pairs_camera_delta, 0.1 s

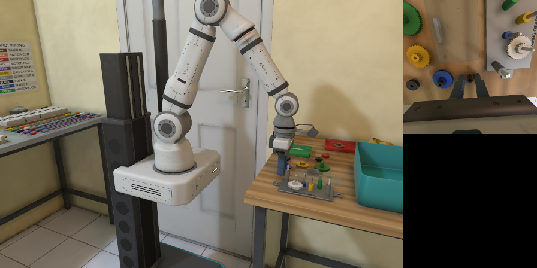R 270 120 950, 2 95 30, -44 28 -86, 22. Base. Camera 1236, -2 -96 -29

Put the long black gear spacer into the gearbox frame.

position x=+0 y=-1 z=+0 rotation rx=+0.0 ry=+0.5 rz=+0.2 grip=-22 | base forward=+0 left=+0 turn_left=+0.0
